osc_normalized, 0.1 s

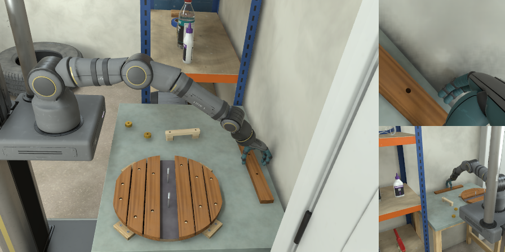R 707 -53 27, 0 1 -100, 100 5 0, 56, tips 12 5 104, 18 74 106, 3 73 105. Base. Camera 379 -878 759, 9 81 -58, 100 -6 7

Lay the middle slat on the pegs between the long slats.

[-0.003, -0.002, -0.003, 0.000, 0.000, 0.000, -0.40, 0.000, 0.000, 0.000, 0.000, 0.000, 0.000, 0.000, 0.000, 0.000, 0.000, 0.000, 0.000]
